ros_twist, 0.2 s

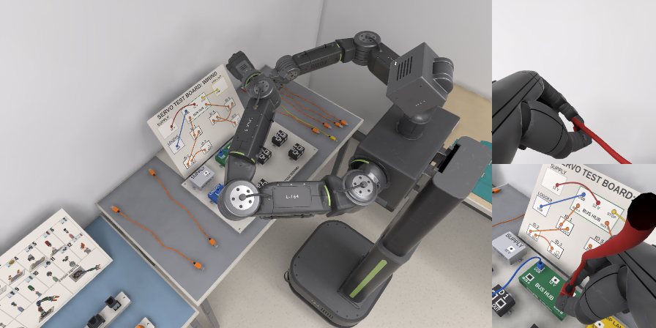R 557 23 1050, -26 39 -89, 95 28 -15, 2, tips 14 27 104, 14 47 105, 6 38 53, -9 35 47, -18 35 42. L 564 108 1335, 61 -43 -66, -73 -1 -68, 2, tips 14 -28 104, 14 -48 105, 5 -38 53, -9 -36 47, -18 -35 43. Base. Camera -21 725 2067, 37 -40 -84, -75 -66 -2

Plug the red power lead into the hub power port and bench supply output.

right_twist: {linear: {x: 0.085, y: 0.069, z: -0.029}, angular: {x: 0.17, y: -0.05, z: -0.28}}
right_gripper: {position: 0.000}
right_thumb: {thumb_x: 0.000, thumb_y: 0.000, thumb_z: 0.000}
right_index: {index_x: 0.000, index_y: 0.000, index_z: 0.000}
right_middle: {middle_x: 0.000, middle_y: 0.000, middle_z: 0.000}
right_ring: {ring_x: 0.000, ring_y: 0.000, ring_z: 0.000}
right_little: {little_x: 0.000, little_y: 0.000, little_z: 0.000}
left_twist: {linear: {x: 0.020, y: 0.184, z: -0.142}, angular: {x: -0.01, y: 0.38, z: -0.01}}
left_gripper: {position: 0.000}
left_thumb: {thumb_x: 0.000, thumb_y: 0.000, thumb_z: 0.000}
left_index: {index_x: 0.000, index_y: 0.000, index_z: 0.000}
left_middle: {middle_x: 0.000, middle_y: 0.000, middle_z: 0.000}
left_ring: {ring_x: 0.000, ring_y: 0.000, ring_z: 0.000}
left_little: {little_x: 0.000, little_y: 0.000, little_z: 0.000}
cmd_vel: {linear: {x: 0.000, y: 0.000}, angular: {z: 0.00}}
